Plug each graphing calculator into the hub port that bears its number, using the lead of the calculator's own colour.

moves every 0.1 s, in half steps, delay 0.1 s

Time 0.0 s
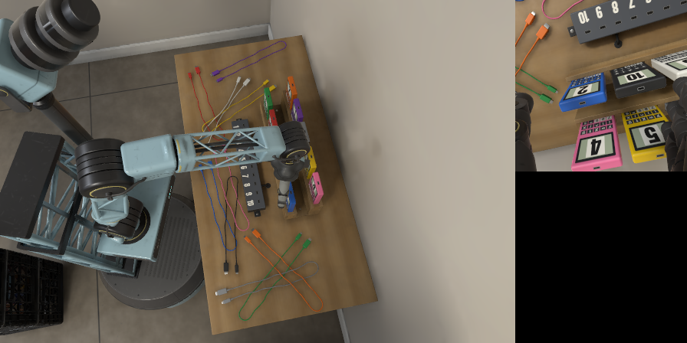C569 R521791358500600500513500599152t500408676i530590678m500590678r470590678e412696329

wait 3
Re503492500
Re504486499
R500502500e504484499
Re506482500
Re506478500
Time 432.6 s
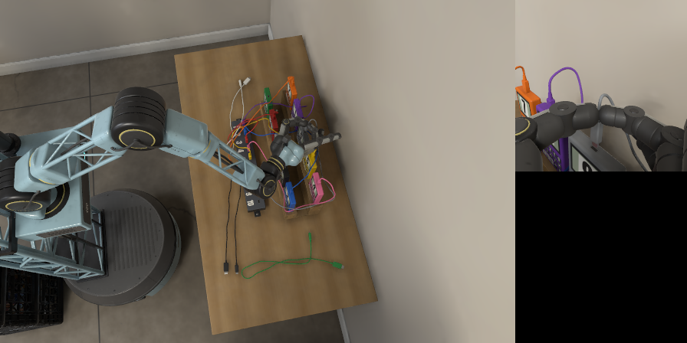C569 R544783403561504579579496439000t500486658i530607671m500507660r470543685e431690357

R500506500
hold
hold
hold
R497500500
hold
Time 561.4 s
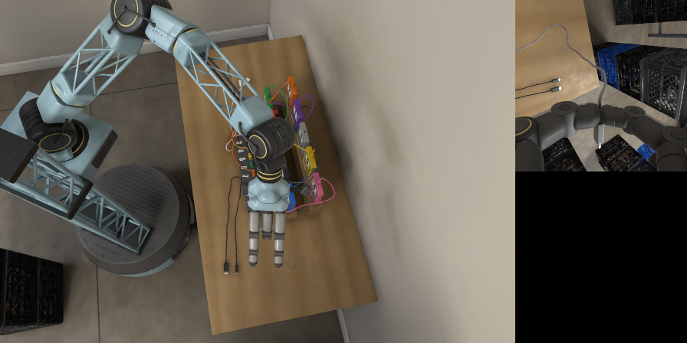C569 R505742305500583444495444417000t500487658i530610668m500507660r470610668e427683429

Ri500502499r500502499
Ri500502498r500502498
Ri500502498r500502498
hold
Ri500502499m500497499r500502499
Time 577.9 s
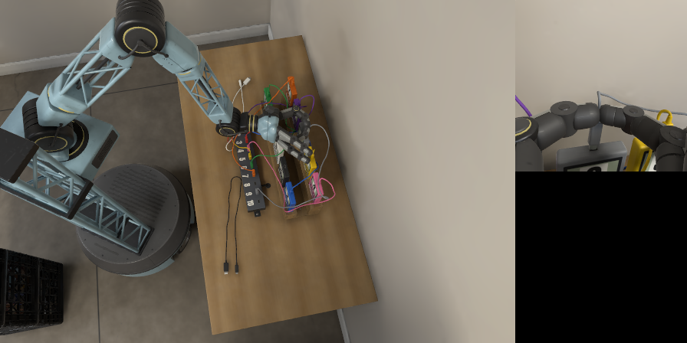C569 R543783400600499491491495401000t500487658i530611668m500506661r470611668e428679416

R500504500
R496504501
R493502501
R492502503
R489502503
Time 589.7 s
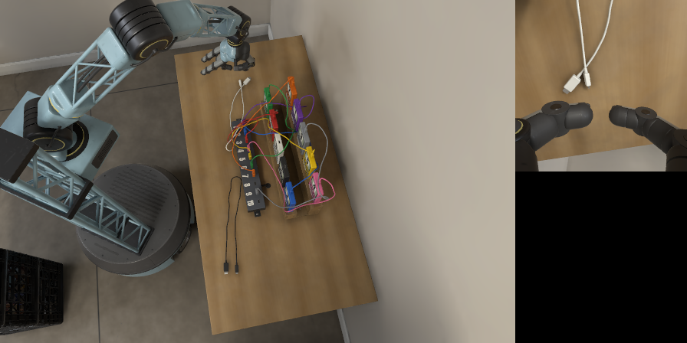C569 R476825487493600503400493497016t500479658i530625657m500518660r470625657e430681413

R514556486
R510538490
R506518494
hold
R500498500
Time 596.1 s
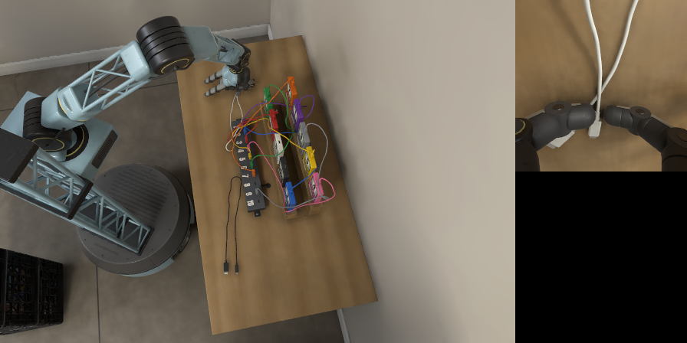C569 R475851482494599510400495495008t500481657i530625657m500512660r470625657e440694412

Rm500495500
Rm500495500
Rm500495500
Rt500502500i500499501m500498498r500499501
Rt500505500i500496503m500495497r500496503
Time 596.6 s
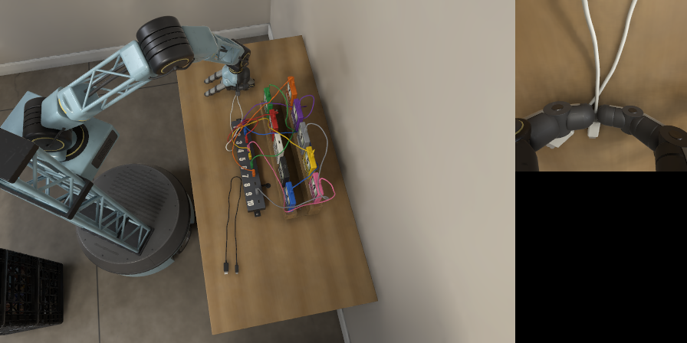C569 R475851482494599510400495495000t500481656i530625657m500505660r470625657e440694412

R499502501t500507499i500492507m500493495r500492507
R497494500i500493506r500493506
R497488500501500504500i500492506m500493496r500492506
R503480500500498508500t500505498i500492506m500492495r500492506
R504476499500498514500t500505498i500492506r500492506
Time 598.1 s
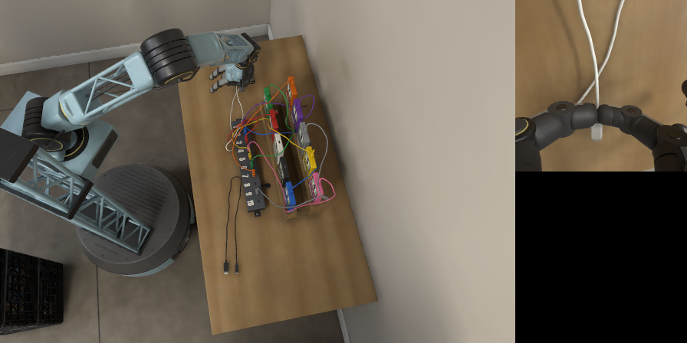C569 R475841482480598509402481493000t500485658i530598675m500504661r470599675e442695405

R477396466499502501500r500499500
R475388463499516501500r500498501
R475390460499532501500
R476396459501550501500
R477406458501562501500
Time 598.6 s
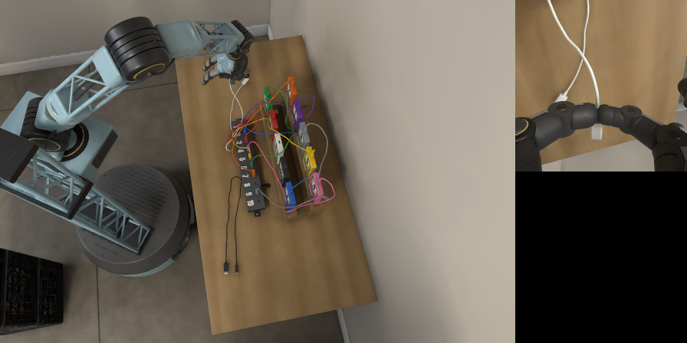C569 R468812472483598512402482510000t500485658i530595676m500504661r470595676e422669392

R480422458500570503500
R480434460500574503500
R483446463499574501500
R484454465499574501500
R487462467499576501500
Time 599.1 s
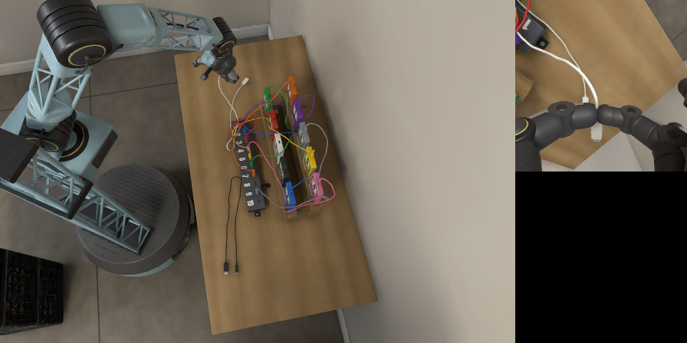C569 R464794463493598521426481564000t500485658i530595676m500504661r470595677e402653390

R490466467499576501500
R492470469499576501500
R494472469500576500500
R499474470500576500500
R500474472499574501500
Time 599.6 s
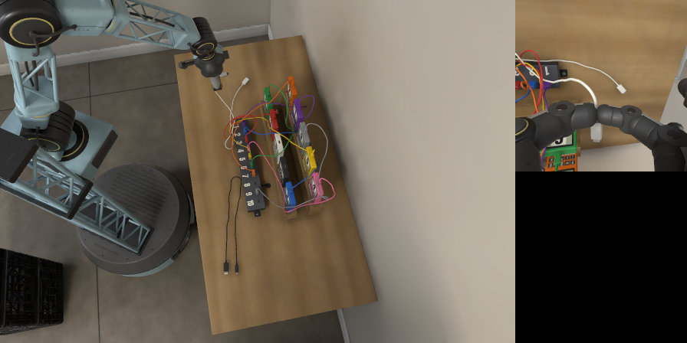C569 R461785454508598520487481597000t500485658i530595676m500504661r470595677e381643394

R501476473497570500500
R503480475497568500500
R504482476497568500500
R507482476497568500500
R508482475497568500500
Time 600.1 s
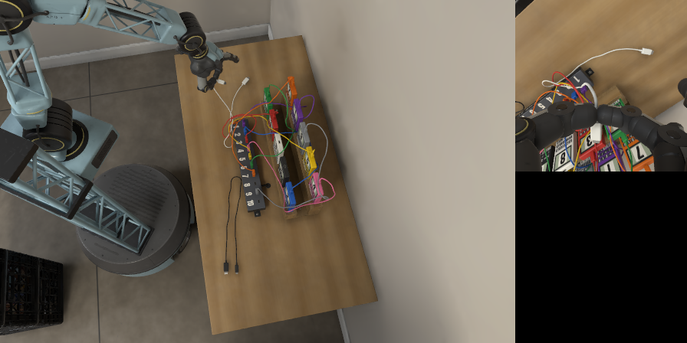C569 R462779446518598510551481584000t500485658i530595676m500504661r470595677e369639399

R510482473499568501500
R513484473499568501500
R516486473497570500500e503502506
R517484472497572500500
R520484469499574501500
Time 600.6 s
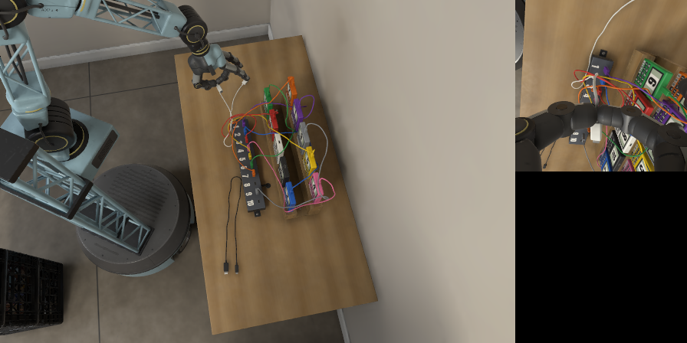C569 R465774439520598497592483536000t500485658i530595676m500504661r470595677e367639402

R523484469499576501500
R527486467499578501500
R530486467499578501500
R533488465500578503500
R535488465500578503500
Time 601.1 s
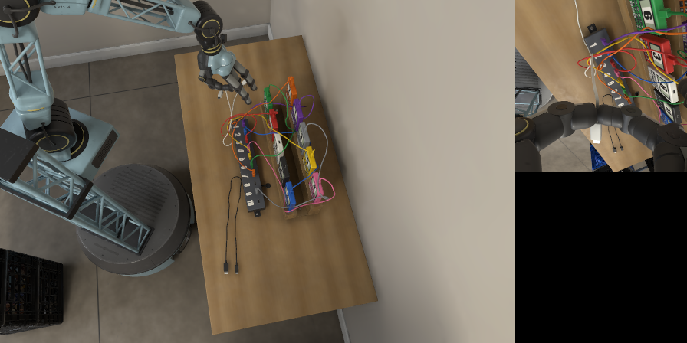C569 R471770430511598484593484466000t500485658i530595676m500504661r470595677e372641405

R540488463501576501500
R544488462501576501500e544516504
R549490459503574497500
R555492456507572490500
R554492460511562477500
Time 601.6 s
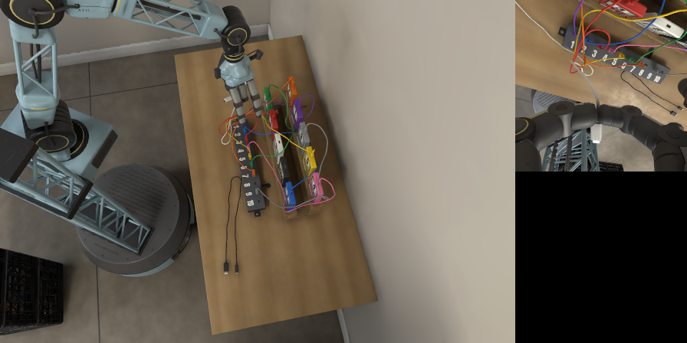C569 R482767419498599484546487412000t500485658i530595676m500504661r470595677e384645408

R552492462513550465500
R547494465510532456500
R542498469508516452500
R535500476507504451500
R530500479506496449500
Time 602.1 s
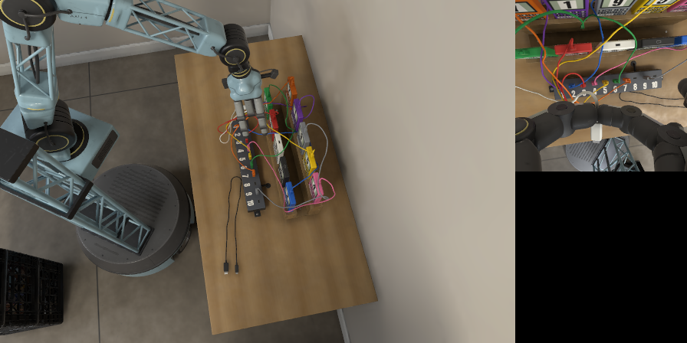C569 R496766409523597491504490401000t500485658i530595676m500504661r470595677e380643405

R527502482503494449500
R523504483503494449500
R516504490503494460500
R508504494503496472500
R507504496501496479500
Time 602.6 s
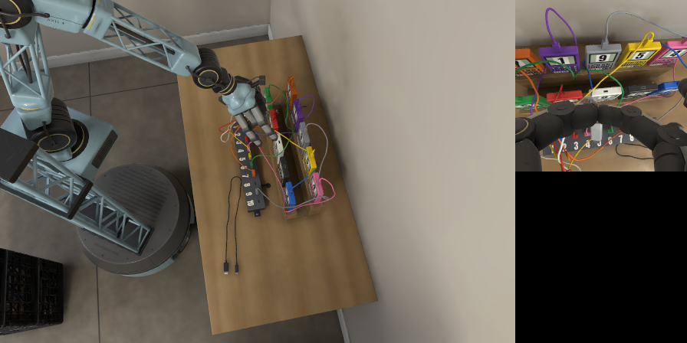C569 R504766404561579496503492400000t500485658i530595676m500504661r470595677e372640404

R507504499500498480500
R507502496501498482500
R506502497501498484500
R503500494
hold
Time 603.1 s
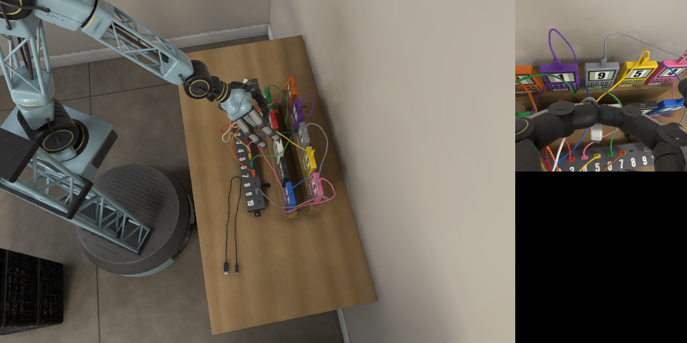C569 R507767403574568498504493400000t500485658i530595676m500504661r470595677e372641410

hold
R507506496501498484500e511510534
R514510492504496467500
R516510493506494460500
R513510487504492459500e558528521
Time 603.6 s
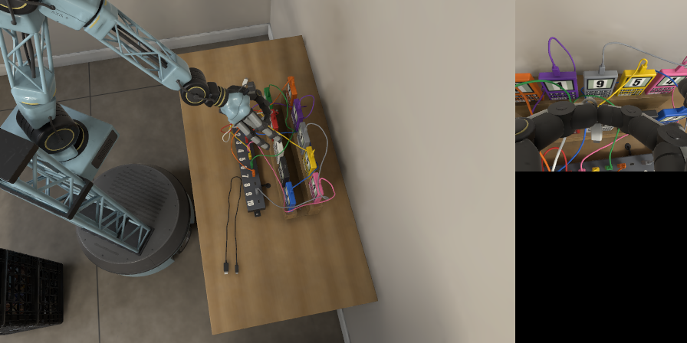C569 R509768402581558500505494400000t500485658i530595676m500504661r470595677e374643416

R513512487506490460500e574532503
R514514489508490460500e588538494
R513516493508488460500e599546489
R514520489508484463500e609558487
R516528487508480469500e615570490
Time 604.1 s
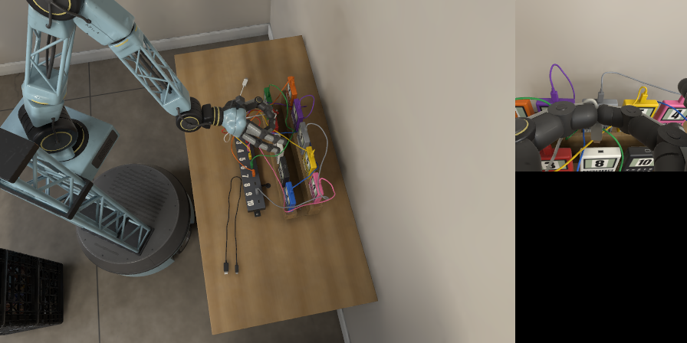C569 R513770400596526510511495401000t500485658i530595676m500504661r470595677e394652418

R520536489510478470500e617582490
R518550490508480480500e610586489
R520566492504484490500e593582492
R516562493e569566496
R508550497e545548500
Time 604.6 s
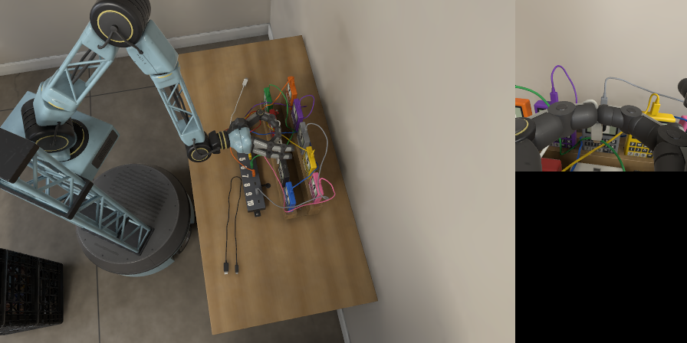C569 R518781397596505527527497404000t500485658i530595676m500504661r470595677e421672416

R503528500e524526501
Re508510500
R501500499501500501500
hold
hold
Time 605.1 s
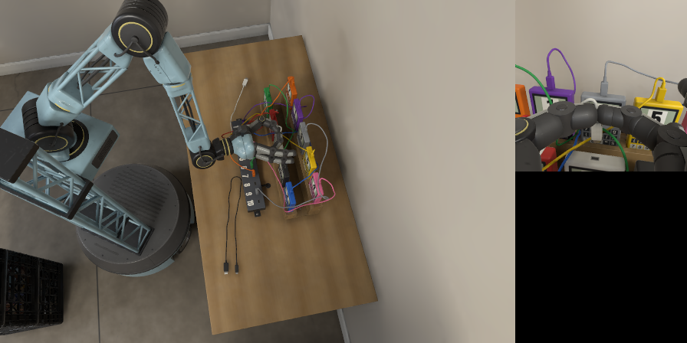C569 R519788397596504528528497404000t500485658i530595676m500504661r470595677e428679415

R497514500500500497500
R496528499501498493500
R497536497503498492500
R499532499503498492500
R499522501
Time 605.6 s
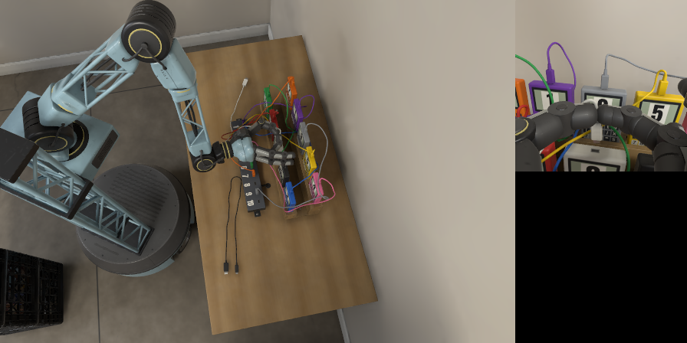C569 R519793396596500529529497404000t500485658i530595676m500504661r470595677e435688415

R504512501
R504506501
R504506501
R504506501
R501506501
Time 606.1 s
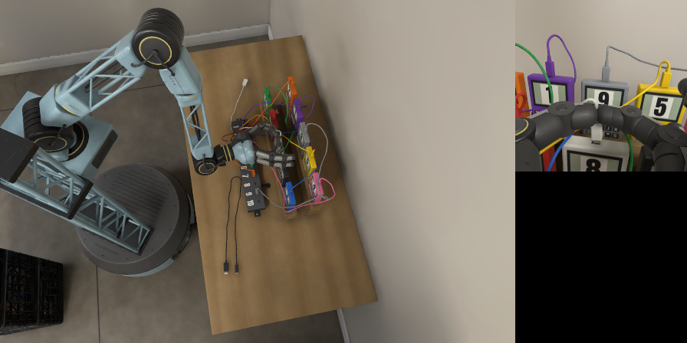C569 R519796397596498530529497404000t500485658i530595676m500504661r470595677e437690415

R500506500
hold
R500504500500500500500
hold
R499504499t500507496m500488493
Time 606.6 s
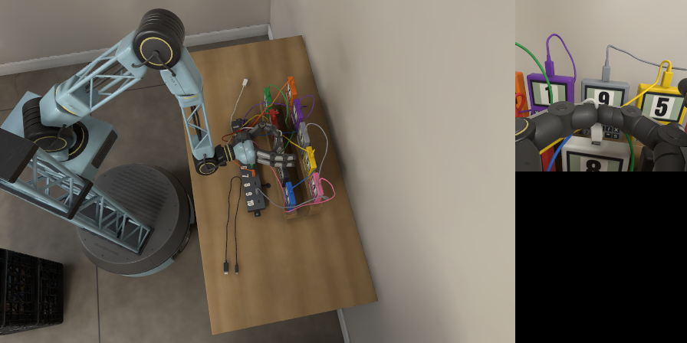C569 R520796397595498530530497404000t500485658i530595676m500504661r470595677e437691415

R497506497497500500500t500509495m500486491
R499508496494500500500
R499514496493500499500m500486490
R499522496e513524510
R499526496497500500500
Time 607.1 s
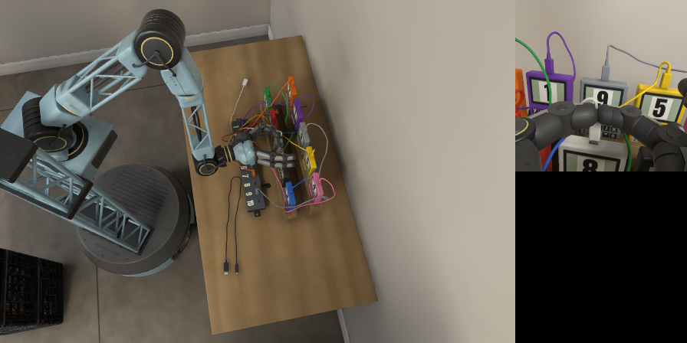C569 R520797396595498530530494405000t500484658i530595676m500504661r470595677e437691415

R499524499
R497528497
R499532499
R499534499
R501530499
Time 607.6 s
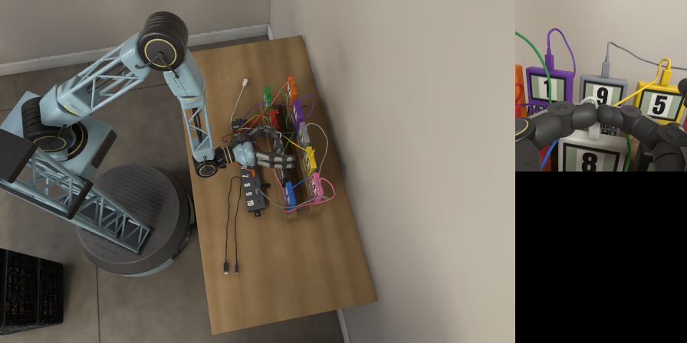C569 R519798396595496530530493405000t500484659i530595676m500504661r470595677e439694416

R501520499
R501510499
R501508499
R501508499
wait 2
R501504499m500486491
R501500499t500506496i500508496m500492494r500505498
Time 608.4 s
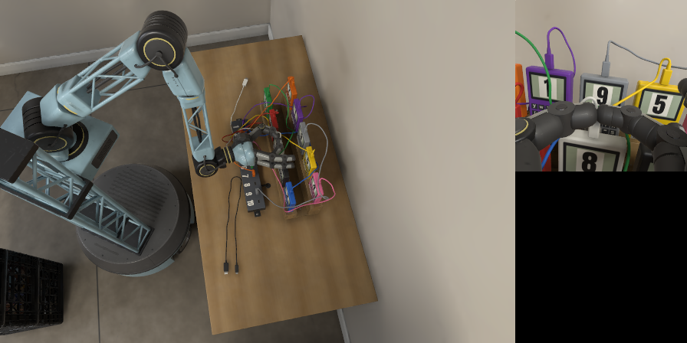C569 R519798396595498530530493405000t500484659i530595676m500504661r470595676e438693416

R499498499t500500498i500517491m500505497r500511494
R497498497t500496499i500522487m500514499r500521487
R493498496t500495500i500517489m500515500r500520487
R486500494t500495500i500514489m500510501r500516488
R470498490t500496500r500511491
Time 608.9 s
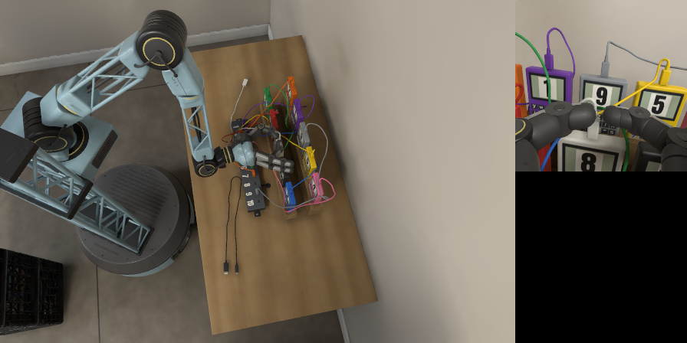C569 R519798396595498530530493405010t500481658i530616664m500515659r470614666e438692416

R460490489500502500500t500498500
R465472496499510501500t500500501
R475456506499516504500t500501500
R480452514497520511500t500501500e428420527
R483458511497524520500
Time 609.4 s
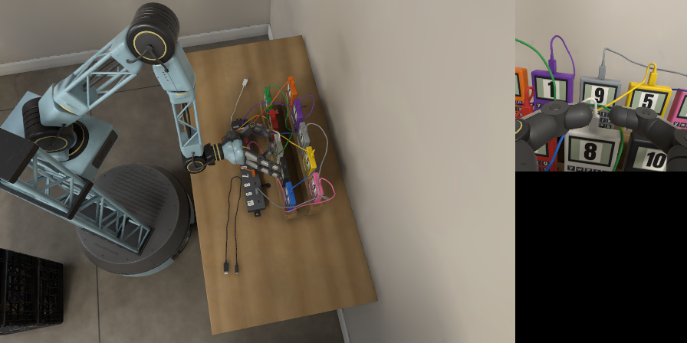C569 R511793394597500523523493403017t500479658i530624657m500519660r470625657e432684416

R483460511496526524500
R483462511494524528500e387406523
R486466511494522531500e383414518
R486468514496522533500e381420503
R487470513499518535500e384426483
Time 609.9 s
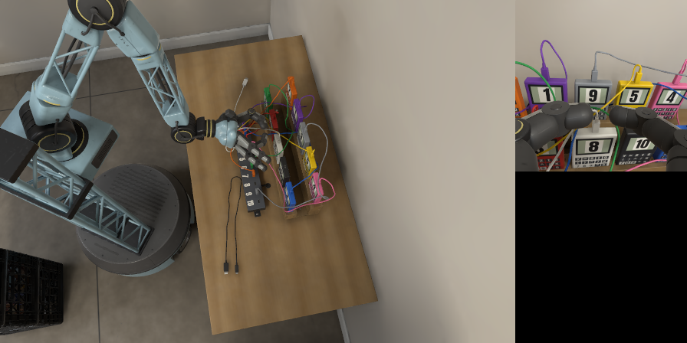C569 R506783397598522502504492400016t500479658i530624657m500519660r470625657e405661422

R487470513500512537500
R486470511500510540500
R486472514500508540500
R486474514501504541500
R487476516500500542500
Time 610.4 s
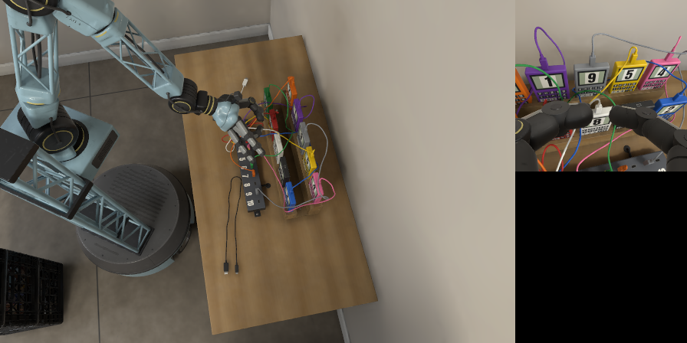C569 R502776400585553491494493400016t500479658i530624657m500519660r470625657e378645416

R486476514500496545500
R484478518500492545500
R486480517497488545500e493496493
R486482517496484547500e508500489
R484482516494480548500e521506496
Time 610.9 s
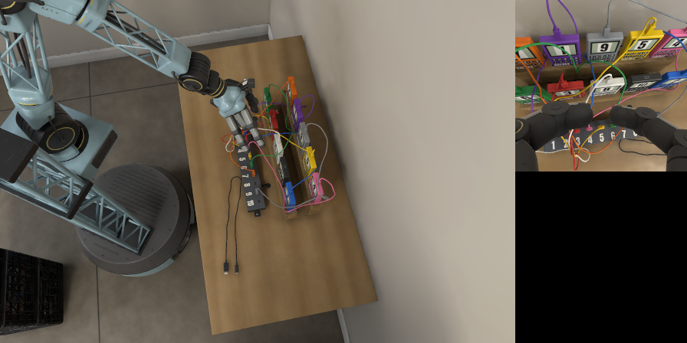C569 R497770406558581496503493400016t500479658i530624657m500519660r470625657e368641413

R483482520493476547500
R483484525490472547500
R483488528487468547500
R480490534484462547500
R477492540480454542500
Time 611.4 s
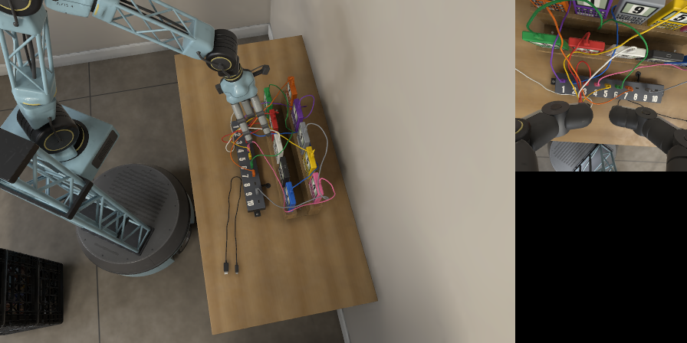C569 R491765412520598498530492405016t500479658i530624657m500519660r470625657e375643415

R473494547480446537500
R469498554482438527500
R467500558489432514500
R465502561496428504500
R466504562500426500500
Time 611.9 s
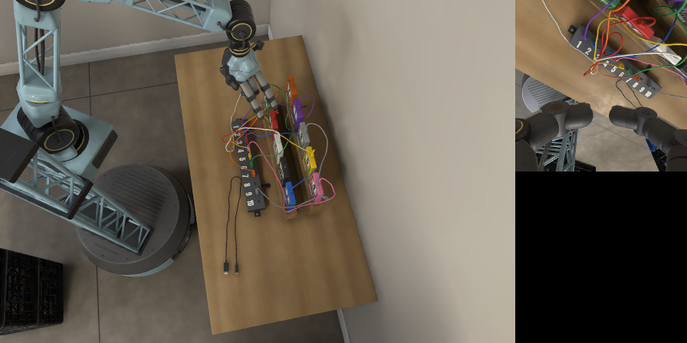C569 R483763425497599485576493435016t500479658i530624657m500519660r470625657e381647422

R469506565501426501500
R470510566501428501500
R472514565501428501500
R472516565500428500500
R475518568500428500500
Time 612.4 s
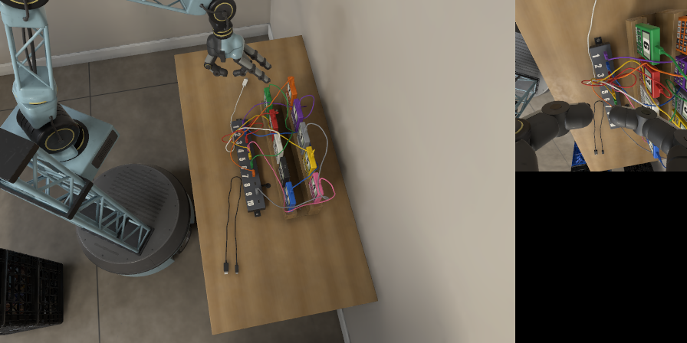C569 R475765443507599487600493499016t500479658i530624657m500519660r470625657e373644420

R475518568501428501500
R477522562501428501500
R480526559501428501500
R484526558501428501500
R487528552501426501500
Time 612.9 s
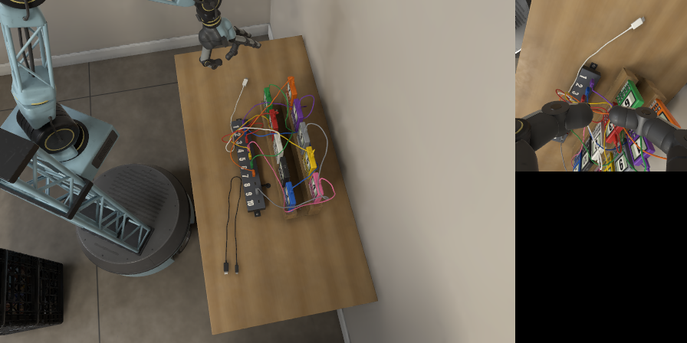C569 R469771461513599493577494563016t500479658i530624657m500519660r470625657e372644420

R489532548503426500500
R492534545503426500500
R494536542500426500500
R499540538500426500500
R501534530503440500500
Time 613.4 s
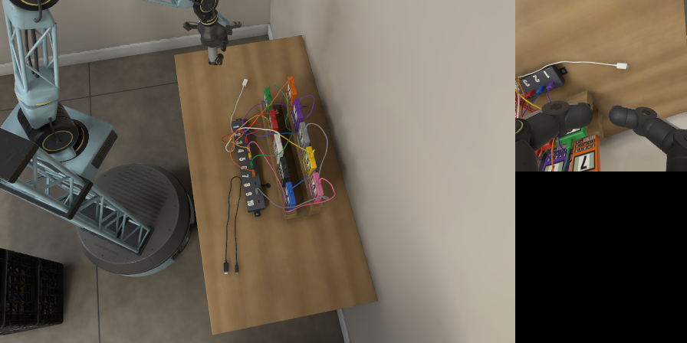C569 R467780474514599503518494598016t500479658i530624657m500519660r470625657e378646420

R501518513503470500500
hold
hold
hold
R506520511500470500500
